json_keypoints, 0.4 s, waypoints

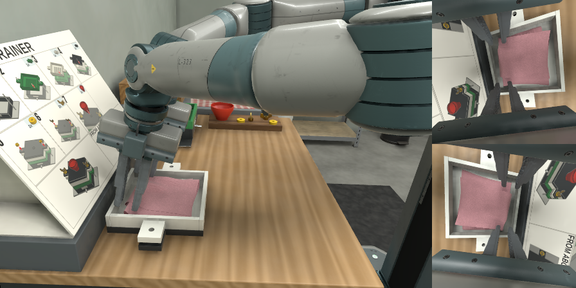R 736 169 53, 24 3 -97, 97 -6 24, 22. L 742 295 55, 25 -5 -97, -97 5 -25, 22. Base. Camera 583 792 406, 0 -91 -42, -100 -1 3
{"right": {"points": [707.2, 165.4, 169.6, 715.9, 169.7, 48.1, 756.5, 167.4, 58.2]}, "left": {"points": [712.5, 301.9, 170.9, 721.9, 296.5, 49.6, 762.5, 294.5, 60.1]}, "base": [0.0, 0.0, 0.000]}

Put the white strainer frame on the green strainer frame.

{"right": {"points": [694.3, 137.9, 198.7, 666.3, 140.8, 75.2, 747.0, 138.4, 83.5]}, "left": {"points": [696.8, 328.0, 200.0, 669.9, 326.3, 76.3, 750.1, 323.9, 85.2]}}
